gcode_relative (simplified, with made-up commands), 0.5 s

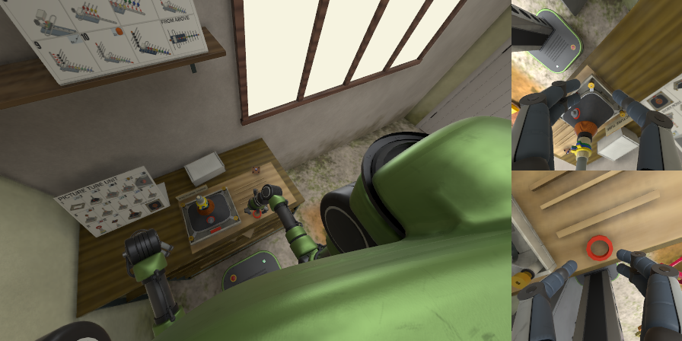R 369 -167 877, 0 1 -100, -25 -97 0, 57, tips 0 -38 146, 12 36 146, -12 36 146. L 348 270 1073, 0 0 -100, 76 65 0, 46, tips 0 31 145, 12 -31 147, -12 -31 146. Base. Camera 93 -30 1820, 47 -23 -85, -43 -90 0

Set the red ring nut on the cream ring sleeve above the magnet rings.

T1 G91 G1 X0.6 Y-1.2 Z-8.9 A0.0 B0.0 C0.0 S57.2
T2 G91 G1 X0.3 Y-0.1 Z-0.1 A0.0 B0.0 C0.0 S45.7
